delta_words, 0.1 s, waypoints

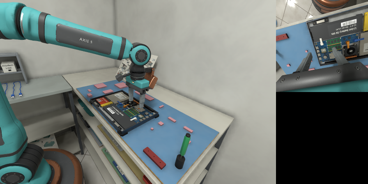R 7 303 521, 0 100 0, -64 0 77, 68. Camera 431, 2 43 90, 100 -5 0

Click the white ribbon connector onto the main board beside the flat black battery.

R left 9 up 79 away 39 tipaway 0 open 42
